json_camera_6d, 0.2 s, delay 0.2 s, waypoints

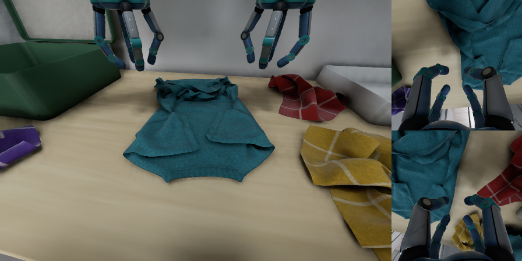R 142 -144 281, 0 76 65, 86 33 -38, 42, tips 0 -28 123, 28 0 123, 0 27 123, -27 0 123. L -116 -138 274, 0 76 65, 88 -30 36, 41, tips 0 27 123, 28 0 123, 0 -27 123, -28 0 123. Base. Head 0 40. Camera 1004, 0 -77 -64
{"right": {"position": [0.142, -0.144, 0.281], "rotation": [0.504, -0.560, 0.657, 0.864, 0.326, -0.385], "gripper": 0.042, "thumb": [0.000, -0.028, 0.123], "index": [0.028, 0.000, 0.123], "middle": [0.000, 0.027, 0.123], "ring": [-0.027, 0.000, 0.123]}, "left": {"position": [-0.116, -0.138, 0.274], "rotation": [-0.467, -0.576, 0.671, 0.884, -0.300, 0.358], "gripper": 0.041, "thumb": [0.000, 0.027, 0.123], "index": [0.028, 0.000, 0.123], "middle": [0.000, -0.027, 0.123], "ring": [-0.028, 0.000, 0.123]}, "base": [0.000, 0.000, 0.000], "head": [-0.001, 0.697]}

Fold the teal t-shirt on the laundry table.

{"right": {"position": [0.145, -0.117, 0.264], "rotation": [0.427, -0.580, 0.694, 0.904, 0.273, -0.329], "gripper": 0.042, "thumb": [0.000, -0.028, 0.123], "index": [0.028, 0.000, 0.123], "middle": [0.000, 0.027, 0.123], "ring": [-0.028, 0.000, 0.123]}, "left": {"position": [-0.114, -0.109, 0.254], "rotation": [-0.404, -0.589, 0.700, 0.915, -0.256, 0.312], "gripper": 0.041, "thumb": [0.000, 0.027, 0.123], "index": [0.028, 0.000, 0.123], "middle": [0.000, -0.028, 0.123], "ring": [-0.028, 0.000, 0.123]}, "base": [0.000, 0.000, 0.001], "head": [0.001, 0.696]}
